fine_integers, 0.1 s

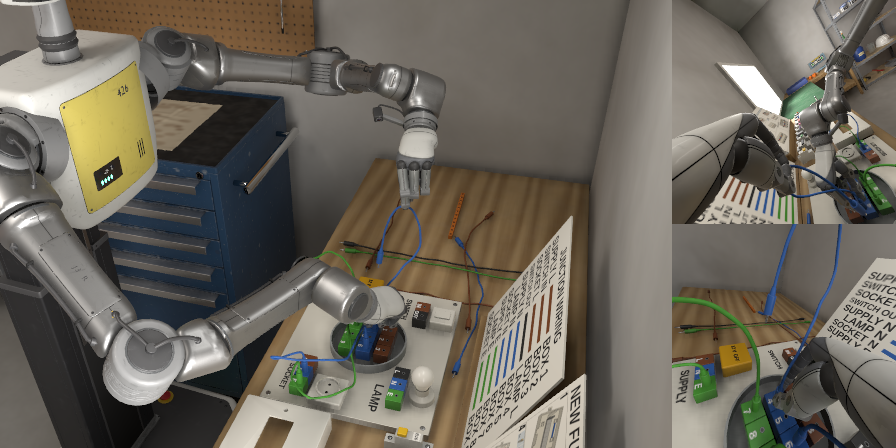R 606 69 51, -26 28 -92, 68 73 3, 0, tips 17 42 134, 18 65 136, 7 49 67, -12 47 59. L 649 137 289, 7 -33 -94, -20 92 -34, 0, tips 19 -46 123, 19 -58 124, 7 -49 68, -11 -47 60. Base. Camera 912 -895 966, -30 77 -56, 94 35 -3
60564,6907,5067,-10099,-25849,-2375,0,1719,4216,13385,1789,6469,13569,741,4911,6714,-1163,4693,5921,64869,13657,28880,-3272,30416,-5264,0,1880,-4572,12285,1944,-5770,12383,716,-4862,6767,-1086,-4677,6045,0,0,0

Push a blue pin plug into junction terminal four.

60640,6991,5294,-10099,-25847,-2373,54,1819,4816,13185,1788,5669,13369,741,4911,6815,-1161,4694,6024,64840,13674,28884,-3274,30417,-5261,0,2075,-6234,11469,2252,-4357,11559,714,-4803,6795,-1085,-4613,6057,0,-2,0
